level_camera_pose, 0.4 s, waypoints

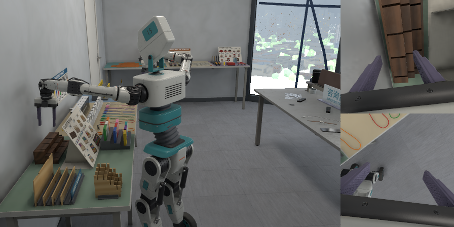R -165 541 2444, 0 100 0, 61 0 79, 128. L -779 663 1843, -9 100 -2, 99 9 8, 75. Base. Camera 864, 0 31 95, 100 0 0
R459635861500600500561500579128 L305666711491600498599509508075 B500500500

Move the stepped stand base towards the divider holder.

L303683711491600499599509506075
